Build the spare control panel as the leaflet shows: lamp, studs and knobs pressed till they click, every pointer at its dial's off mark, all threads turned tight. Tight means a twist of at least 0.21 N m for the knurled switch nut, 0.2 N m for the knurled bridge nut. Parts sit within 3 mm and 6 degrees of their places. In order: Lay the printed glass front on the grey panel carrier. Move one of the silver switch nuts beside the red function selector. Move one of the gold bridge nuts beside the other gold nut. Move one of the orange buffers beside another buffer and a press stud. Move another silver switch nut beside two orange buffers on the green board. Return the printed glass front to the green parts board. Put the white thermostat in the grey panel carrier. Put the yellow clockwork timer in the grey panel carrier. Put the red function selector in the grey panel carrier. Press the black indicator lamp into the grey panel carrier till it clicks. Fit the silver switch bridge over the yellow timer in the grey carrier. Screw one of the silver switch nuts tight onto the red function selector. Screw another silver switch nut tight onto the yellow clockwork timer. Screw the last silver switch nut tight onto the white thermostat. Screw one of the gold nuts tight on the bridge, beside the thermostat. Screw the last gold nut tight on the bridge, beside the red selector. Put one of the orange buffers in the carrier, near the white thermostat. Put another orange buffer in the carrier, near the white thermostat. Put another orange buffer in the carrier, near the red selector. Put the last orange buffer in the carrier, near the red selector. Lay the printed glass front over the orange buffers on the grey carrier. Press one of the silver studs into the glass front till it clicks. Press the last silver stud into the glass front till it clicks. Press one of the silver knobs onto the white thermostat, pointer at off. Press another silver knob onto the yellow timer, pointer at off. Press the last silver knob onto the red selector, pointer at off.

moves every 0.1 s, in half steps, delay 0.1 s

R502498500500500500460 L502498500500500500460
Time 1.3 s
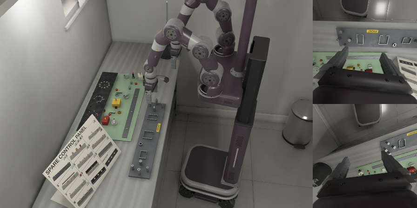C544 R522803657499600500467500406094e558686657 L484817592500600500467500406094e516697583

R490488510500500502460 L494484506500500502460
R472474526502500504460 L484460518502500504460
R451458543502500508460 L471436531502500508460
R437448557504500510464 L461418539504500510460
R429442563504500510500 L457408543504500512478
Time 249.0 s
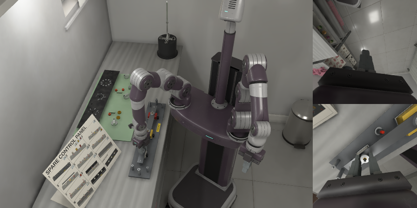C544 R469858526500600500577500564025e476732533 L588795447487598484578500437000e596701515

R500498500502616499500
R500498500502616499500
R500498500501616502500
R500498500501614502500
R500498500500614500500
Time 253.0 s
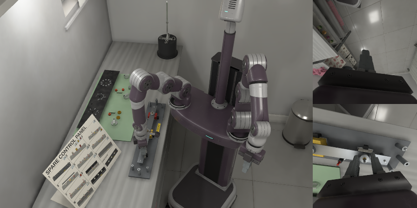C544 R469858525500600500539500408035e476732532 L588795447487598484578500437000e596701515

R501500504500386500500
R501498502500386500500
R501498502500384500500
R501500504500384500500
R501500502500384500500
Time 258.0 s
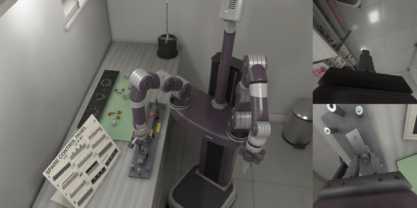C544 R469858525500600499409500542035e476732532 L588795447487598484578500437000e596701515

R500500500500458500500
R503500501500424500500
R501498502500400500500
R501498502498388501500
R501498502498382501500
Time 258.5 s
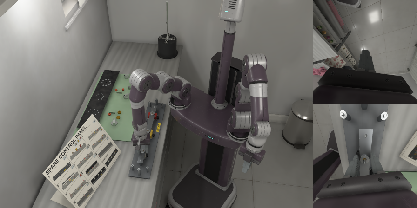C544 R469858525500600500403500475035e475732532 L588795447487598484578500437000e596701515

R501498502500382500500
R503500501500382500500
R503500501500384500500
R501500502500384500500
R501498502500384500500
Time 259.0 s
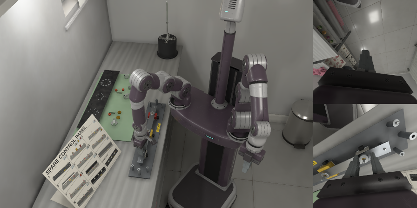C544 R469858525500600500476500403035e475732532 L588795447487598484578500437000e596701515

R503498503499382498500
R503500503500382500500
R501500502498384501500
R501500502498384501500e507502506 Le500498500
R501500504498384501500
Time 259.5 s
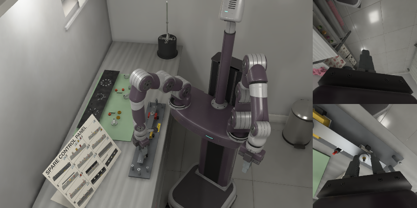C544 R469858525500600499573499432035e476732532 L588795447487598484578500437000e596701515

R503498503500382500500
R503498501500382500500e509502507 Le502500499
R501500502500384500500
R501500504498384501500e510504509 Le502500499
R501498502498382501500
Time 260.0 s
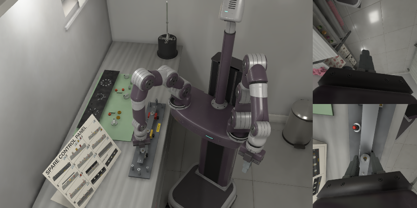C544 R469859525500600500595500532035e478733534 L588795447487598484578500437000e596701515

R503498501498382501500e507502508 Le502500499
R503498501499384498485
R501498502500412500500
R501500502500458500500
R500500500498490501500
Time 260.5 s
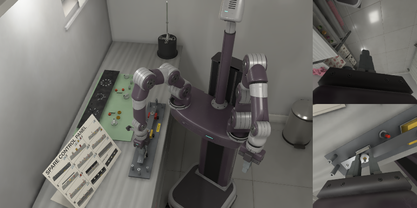C544 R469858525500600500541500591025e479733535 L588795447487598484578500437000e596701515

hold
R499500498498500501494
hold
R499498498500502500500
hold
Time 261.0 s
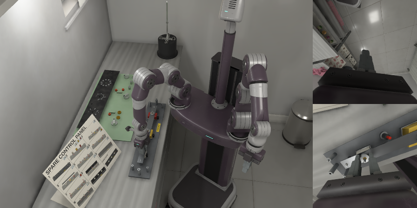C544 R469858525500600500540500591025e479733535 L588795447487598484578500437000e596701515

hold
R498500501498508501500
R498500501501546502500
R498500501501588502500
R498500501501608502500
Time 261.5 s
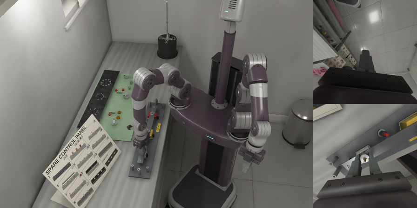C544 R469858525500600500567500574025e479733535 L588795447487598484578500437000e596701515

R498500501500610500500e501502502 Le502500499
R498500501500610500500
R498500501500610500500
R498500501500608500500e497500497
R498500501500608500500
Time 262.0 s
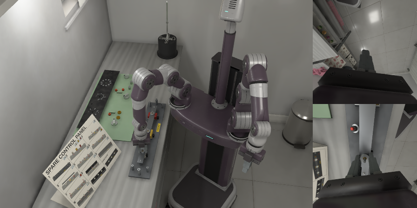C544 R469859525500600499599500486025e478733534 L588795447487598484578500437000e596701515

R501500502500610500500e499500498
R501500502502610499500e499502498
R501500502502608499500
R500500500500608500500
R500500500500610500500e499500498
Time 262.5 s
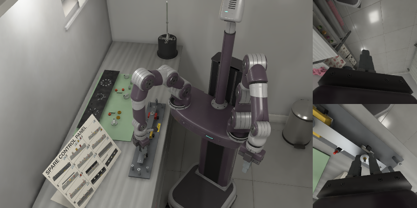C544 R469859525500600499543499410025e477733534 L588795447487598484578500437000e596701515

R500500500500610500500
R500500500500608500500e499502498
R500500500500604500500
R500498500500478500500
hold
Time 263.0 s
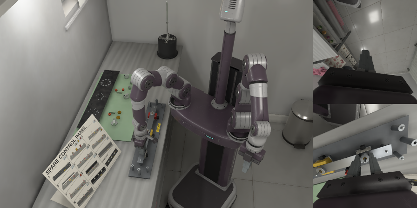C544 R469859526500600499481499402027e477733534 L588795447487598484578500437000e596701515

hold
hold
hold
R500498500498502501511
hold
hold
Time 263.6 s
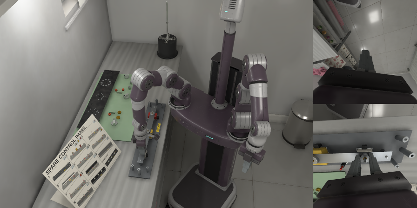C544 R469859525499600499496499400036e477733534 L588795447487598484578500437000e596701515

hold
R503494503
R503472503
R497452510502496499503
R480454538502488499500
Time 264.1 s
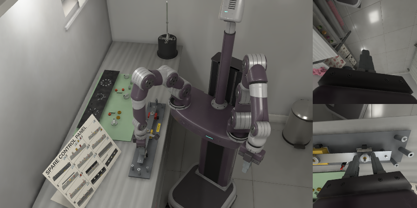C544 R469855525499600499496499400038e480728536 L588795447487598484578500437000e596701515

R462472570500476500500
R447492597499468498500
R437504614500462500500
R433510622500458500500
R434510624501458502500
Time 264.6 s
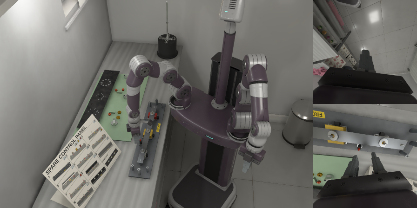C544 R456851547500600499522499402039e471726557 L588795447486598484578500437000e596701515

R436510623503458501500
R436510623503458501500
R434510624503458501500
R434510624503458501500
R434510624503458501500
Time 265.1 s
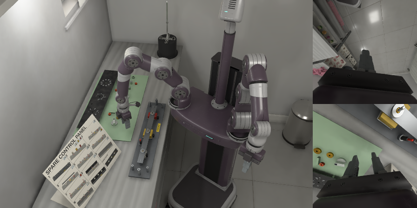C544 R439854578501600498556498417039e463732580 L588795447486598484578500437000e596701515

R437512616503460503500
R451516591503468503500
R467518564503478501500
R484512532503490501500
hold
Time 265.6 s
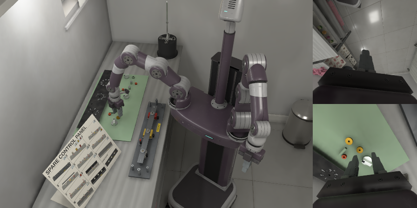C544 R426858601501600499577498436039e459740593 L588795447487598484578500437000e596701515

R501498502
hold
hold
R500502500
R500518506500498500500
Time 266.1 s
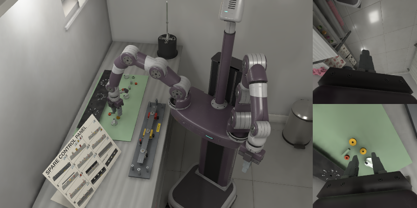C544 R426858602500600499577500436039e459740593 L588795447487598484578500437000e596701515

R501538513
R502546510
R501544504
R503530501
R502514499
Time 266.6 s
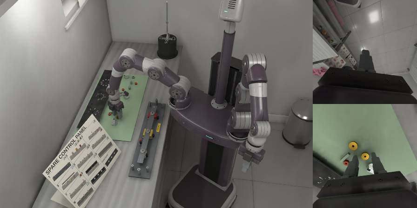C544 R426868604501600499577499437039e455749595 L588795447487598484578500437000e596701515

hold
hold
R502498499
R502498499501500502478
hold
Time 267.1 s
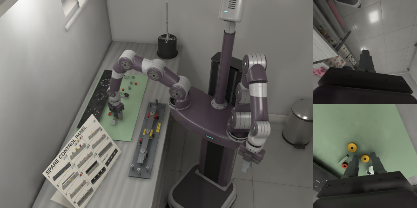C544 R425869604500600500577500437031e455749595 L588795447487598484578500437000e596701515

R502498499
hold
hold
R502498499500500500492
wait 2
R502486499
R503472497500498500500
R510454481500484500500
R520446458500464500500
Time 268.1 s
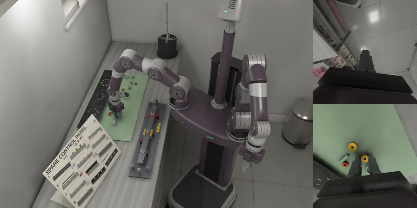C544 R426865603499600500578500438024e457744594 L588795447487598484578500437000e596701515

R533456425500438500500
R544476397499418498500
R548488385499406498500e504470426 Le500502500
R550490385499404498500e506474421
R551490386497404499500e512478418
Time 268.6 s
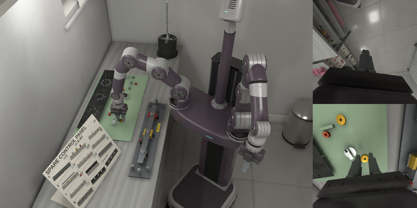C544 R435858580500600501600500498024e460734576 L588795447487598484578500437000e596701515

R553490386497404499500
R553490386497404499500
R553490386497404499500
R550490385497404499500
R550490385497404499500
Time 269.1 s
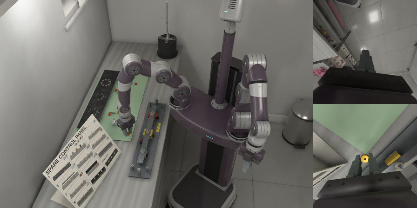C544 R448855551500600501566500575024e467730554 L588795447487598484578500437000e596701515

R551490386499402498500
R551488386499404498500
R550488385497404499500
R548492390497408499500
R541496412497424499500
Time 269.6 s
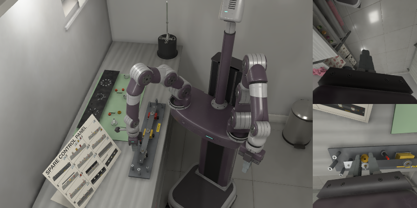C544 R461853521499600501486499599024e479730534 L588795447487598484578500437000e596701515

R529500435497446497500
R515502466497472499500
hold
R500500500
R500498500499500498500
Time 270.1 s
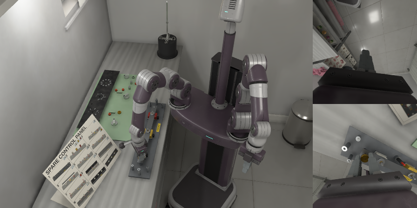C544 R466853510499600500455500589024e483731529 L588795447487598484578500437000e596701515

hold
R501498502
hold
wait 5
R503500501
R503502503
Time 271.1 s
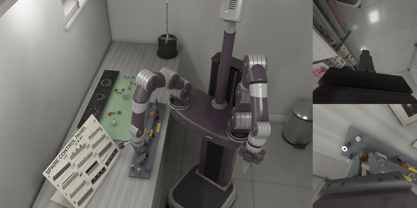C544 R466853510500600500455500589024e483731529 L588795447487598484578500437000e596701515

R501504504
R501508504
R501510502
R501510502
R500510500
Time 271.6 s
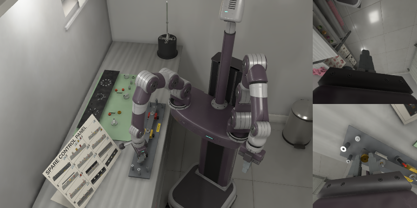C544 R466855510500600500455500589024e482733528 L588795447487598484578500437000e596701515

R501510502
R501510502
R501508502
R503506501
R501498502
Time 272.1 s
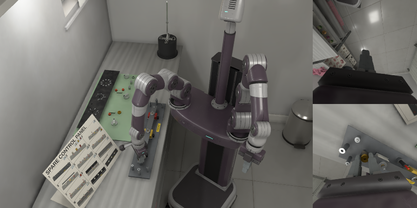C544 R466857510500600500455500589024e481734527 L588795447487598484578500437000e596701515

hold
hold
hold
hold
hold
